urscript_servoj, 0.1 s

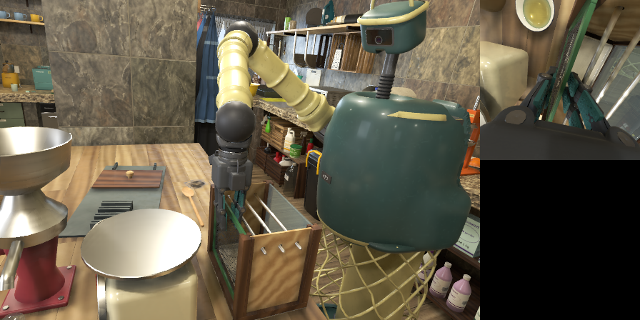R joints 128 1 65 98 -52 -65 -16, 598 243 193, 0 2 -100, -100 -10 0, 22. Torso joints 651. Base. Camera 744 831 557, -25 -91 -34, -97 24 8
servoj([2.2272, 0.0112, 1.1265, 1.7092, -0.9057, -1.1264, -0.2759])
rq_move(205)
set_torso([0.651])
set_base([0.000, 0.000, 0.0000])

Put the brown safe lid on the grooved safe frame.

servoj([2.2395, 0.0222, 1.1473, 1.6999, -0.8930, -1.1561, -0.2828])
set_base([0.000, 0.000, 0.0002])
